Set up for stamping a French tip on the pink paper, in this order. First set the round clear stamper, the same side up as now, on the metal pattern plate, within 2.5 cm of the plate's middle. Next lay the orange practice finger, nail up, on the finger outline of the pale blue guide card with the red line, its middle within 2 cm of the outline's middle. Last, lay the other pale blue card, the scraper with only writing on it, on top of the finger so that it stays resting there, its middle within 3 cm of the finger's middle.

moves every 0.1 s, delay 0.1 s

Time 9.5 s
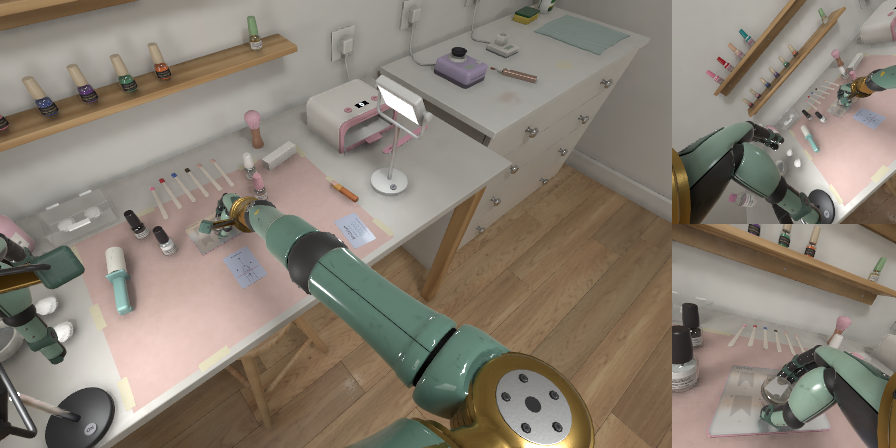C551 R440644368449586501481488597035t513514605i518562605m503562605e496585305 L435572286500600500561500421080t513510603i518411604m503411605e426530215

R503498496t500501500i500499500m500499500
Rt500499500i500501500m500501500
R503497496t500498500i500503500m500503500
Rt500497500i500504500m500504500
R504496497t500494500i500507500m500507500
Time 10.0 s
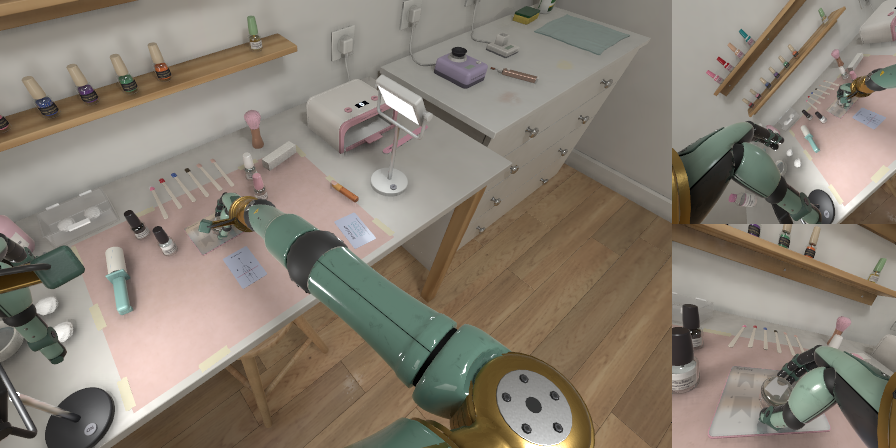C551 R440643368449586501481488597040t513512605i518565605m503564605e496584304 L435572286500600500561500421080t513510603i518411604m503411605e426530215

R504492496t500493500i500508500m500509500
R504486496500501500500t500495500
R508484494501502500500e498476501 Le500501503
R512486491500503500500e494474496
R514486490500503499500e491476490
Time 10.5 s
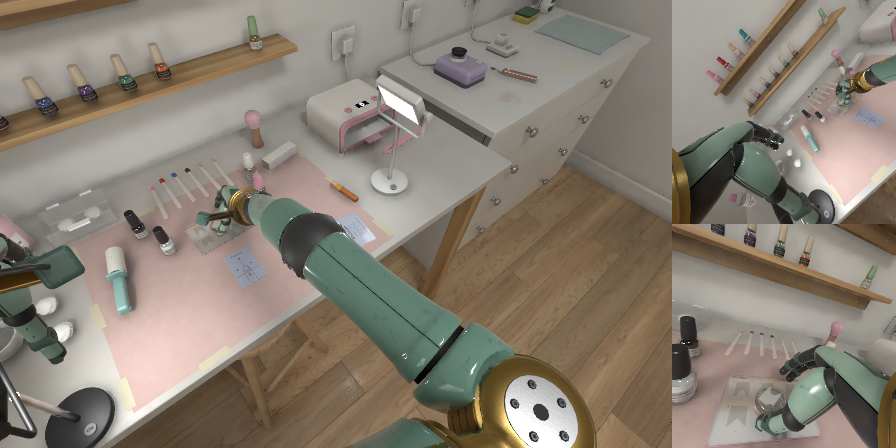C551 R441637368449586502483488598055t513505605i518573605m503573605e495577305 L435572286500600500561500421080t513510603i518411604m503411605e426530215

R519488490501505499500
R532492487500510499500
R544495488501515498500e488482480
R547498497501517497500e497487492
R544501506500518497500e503493502
